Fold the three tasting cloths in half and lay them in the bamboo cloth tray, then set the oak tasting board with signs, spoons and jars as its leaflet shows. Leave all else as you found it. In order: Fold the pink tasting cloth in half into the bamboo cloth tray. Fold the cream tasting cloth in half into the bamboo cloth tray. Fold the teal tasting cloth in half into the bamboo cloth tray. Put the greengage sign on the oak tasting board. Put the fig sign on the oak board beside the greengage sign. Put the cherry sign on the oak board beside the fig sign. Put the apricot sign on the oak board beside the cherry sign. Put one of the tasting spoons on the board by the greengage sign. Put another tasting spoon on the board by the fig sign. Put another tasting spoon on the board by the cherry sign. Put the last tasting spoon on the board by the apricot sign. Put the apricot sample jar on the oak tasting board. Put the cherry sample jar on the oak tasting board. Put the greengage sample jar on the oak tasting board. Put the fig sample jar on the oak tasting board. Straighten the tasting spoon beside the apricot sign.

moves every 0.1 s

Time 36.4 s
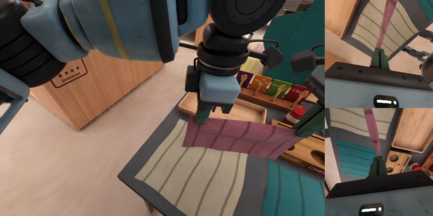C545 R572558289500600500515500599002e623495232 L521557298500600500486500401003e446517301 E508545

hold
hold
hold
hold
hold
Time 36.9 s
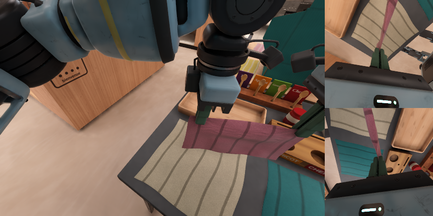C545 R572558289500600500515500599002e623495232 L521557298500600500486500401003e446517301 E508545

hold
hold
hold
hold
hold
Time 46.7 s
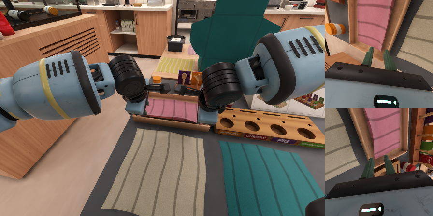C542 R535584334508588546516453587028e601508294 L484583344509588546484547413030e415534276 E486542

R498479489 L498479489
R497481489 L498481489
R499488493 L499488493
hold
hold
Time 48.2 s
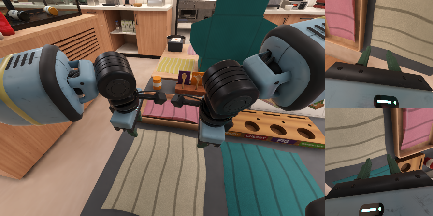C542 R529585309504598521518478596044e600507294 L479584319504598521482522404044e408531272 E486542

R494511471489500502500 L494510472489500502500
R494511471489500502500 L494511472489500502500
R495512473489500502500 L495512474489500502500
R495513476490500502500 L496512477490500502500
R496514482494500501500e496510507 L497514483494500501500
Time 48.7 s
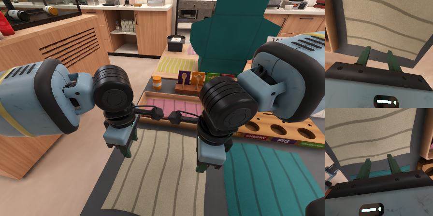C542 R526591294500600502519498598047e598510296 L476590305500600502482502402047e405535272 E486542

R498516488498500500503 L497516489498500500503
R499518493 L498518493
R499518496 L499518496
R499513498e497510505 L500513498
R500508500e502513504 L500508499
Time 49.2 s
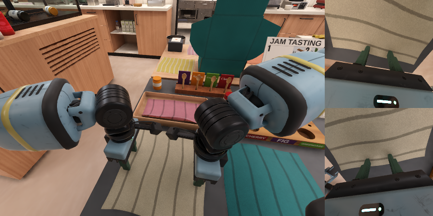C542 R525600290500600500519500598050e595515300 L475599301500600500482500402050e404540271 E486542

R500506500e503514504 L500506500
R500506501e502512503 L500506500
Re500505501
hold
hold
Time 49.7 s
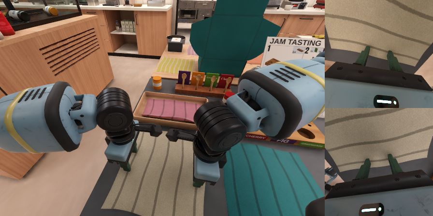C542 R525601290500600500519500598050e596519301 L475600301500600501482501402050e404540271 E486542

R500503501500500500493 L500503500499500500494
hold
hold
hold
R500503501500500500493 L500503500499500500493
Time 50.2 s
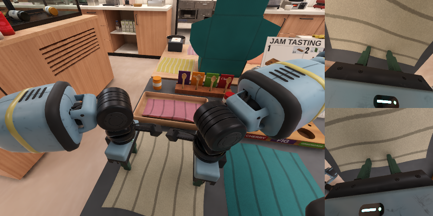C542 R525601290500600500519500598045e596519301 L475600301500600501482501402045e404540271 E486542

hold
hold
hold
R500503500500499500493 L500503499499500500493
hold
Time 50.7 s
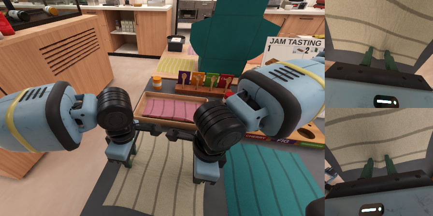C542 R525601290500600500518500598033e596519301 L475600301500600500482500402033e404540271 E486542

R500503500500500500493 L500503499499500500493
hold
R501503501500500500492 L500503499499500500493
hold
R500503501500500500493 L500503499500500500493
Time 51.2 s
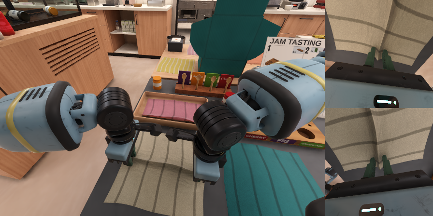C542 R525601290500600500518500598016e596519301 L475600301500600500482500402016e404540271 E486542

hold
R500503500
R500503500500500500492 L500503499499500500493
R501503500500500501492 L500503499499500500493
R501503501
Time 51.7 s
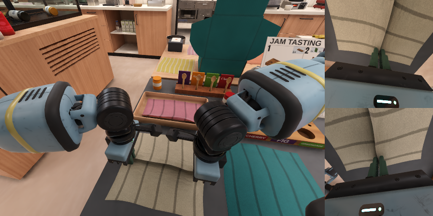C542 R525601290500600500519501598005e597519301 L475600301500600501482501402007e404540271 E486542

L500503500499500500495
hold
hold
hold
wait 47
R501499501 L500499500e500495500
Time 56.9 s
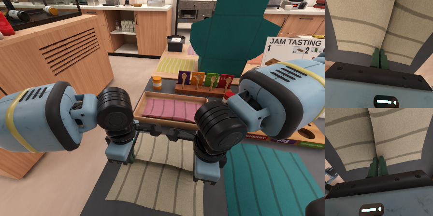C542 R525601290499600499519501598005e597519301 L475600301500600500482500402003e404540271 E486542

R501494501 L500494500
R500490501501500499495 L500490500
R500488501 L500488500
R500484501500500500500 L500484500
R501479500 L500480500
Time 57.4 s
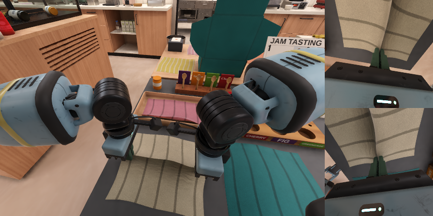C542 R526594290500600500519500598002e598515299 L475593301501600500482500402003e404537271 E486542

R501477500 L500477500
R500477500e505493495 L500477500
R500477501e504493495 L500477500
R500478501 L500477501
R500478500 L500477500
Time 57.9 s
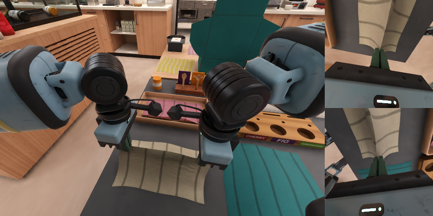C542 R525582291500600500519500598002e600510295 L475581301500600500482500402003e404531270 E486542

R500478500 L500477500
R501477500 L500477500
R501477501 L500478501
R501479504 L501479504e504487499
R501480507 L501480507e506487500
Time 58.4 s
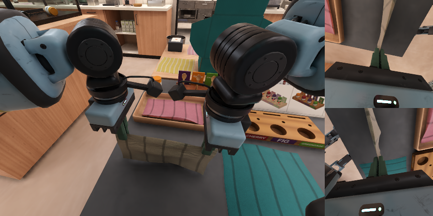C542 R526570292500600500519500598002e602504292 L475568302500600500482500402003e405524270 E486542

R502480508 L501480508e508488501
R502480509 L501480508
R502482508 L501481508
R501482508 L501482508
R501489505e500499499 L501489505
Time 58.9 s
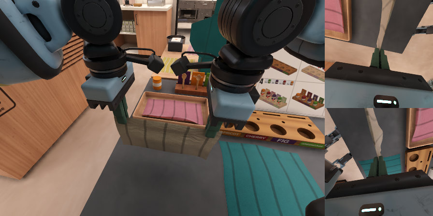C542 R527560296500600500519500598002e603502289 L476558306501600500482500402003e409519270 E486542

Re500502501
R500500500
hold
hold
hold
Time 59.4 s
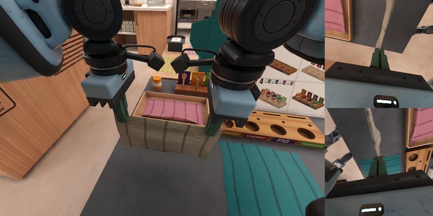C542 R527559296500600500519500598002e604502289 L476558306500600500482500402003e409518270 E486542

hold
hold
hold
hold
hold
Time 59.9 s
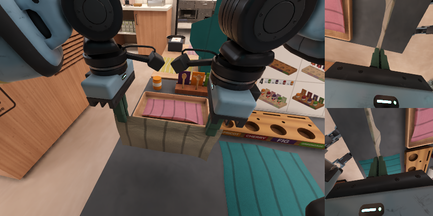C542 R527559296500600500519500598002e604502289 L476558306500600500482500402003e409519270 E486542

hold
hold
hold
hold
hold
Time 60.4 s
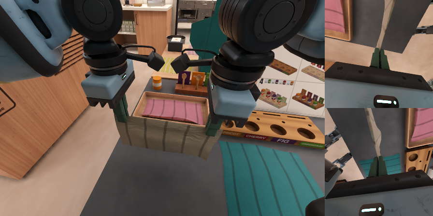C542 R527559296500600500519500598002e604502289 L476558306500600500482500402003e409519270 E486542

hold
hold
hold
hold
hold
hold
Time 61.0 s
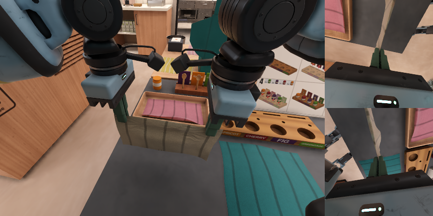C542 R527559296500600500519500598002e604502289 L476558306500600500482500402003e409519270 E486542

R502500508503500499500 L501500508502500500500
R503500517505500499500 L503500516505500500500
R504500523506500499500 L504500522507500499500
R505500525507500498500 L505500525508500499500
R505499528509500498500 L505500528508500498500e507497502
